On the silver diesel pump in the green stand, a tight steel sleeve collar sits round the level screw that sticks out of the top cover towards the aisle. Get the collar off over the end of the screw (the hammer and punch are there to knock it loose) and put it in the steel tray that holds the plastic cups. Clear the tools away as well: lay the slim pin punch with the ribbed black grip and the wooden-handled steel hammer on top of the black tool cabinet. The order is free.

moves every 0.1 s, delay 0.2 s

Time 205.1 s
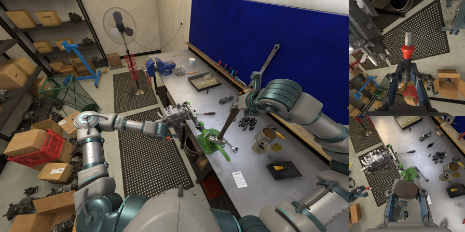C550 R569592341505579561600500492031e625583275 L478673347490594534486532406018e403605329 E508550

B442466445
B441466445
B439464444
B439462441
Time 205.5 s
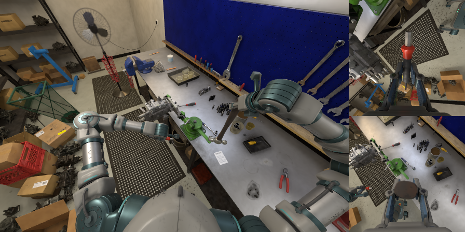C551 R569592339505579561600499492031e626583271 L478674345489594534486532406018e404604325 E508550

B439462441
B441463443
B443465446
B447468449
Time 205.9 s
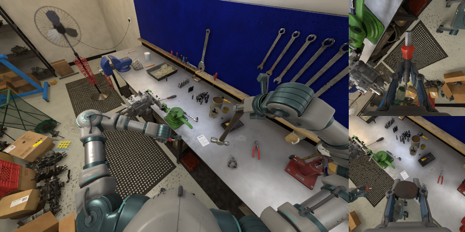C551 R573591337505579561600500492031e632584266 L482673342490594534486532406018e411603326 E509550

B451472453
B456475457
B462477463
L495499500500500499500 B468480469
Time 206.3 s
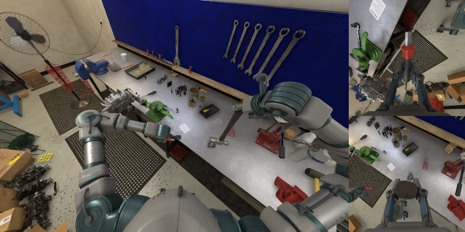C551 R570592337505579561600500492031e626583268 L480673343489593534486532406018e405604325 E508550

B474483475
B481487482
B489492489
hold
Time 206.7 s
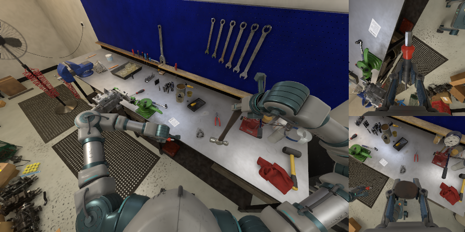C551 R570591338505579561600500492031e628583269 L480673344490593534486532406018e407604326 E508550

B500496496
B500489491
B500480484
B499472478
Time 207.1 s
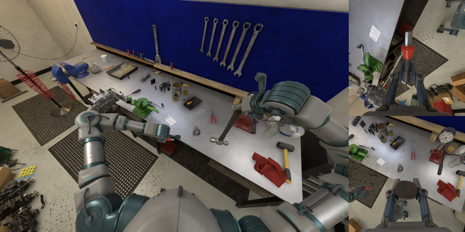C551 R571592338505579561600500492031e628583268 L480673343490594534486532406018e407604326 E508550

B498464472
B498457467
B497452461
B496447456
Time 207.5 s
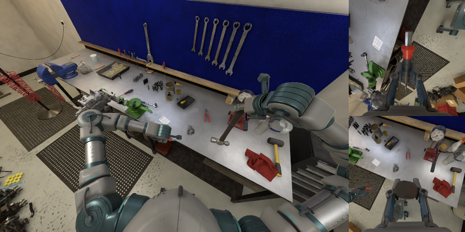C551 R575591336506579561600499492031e638584264 L485673342491594533486532406018e416603325 E509550

B496442452
B496438449
B495435446
B494432443
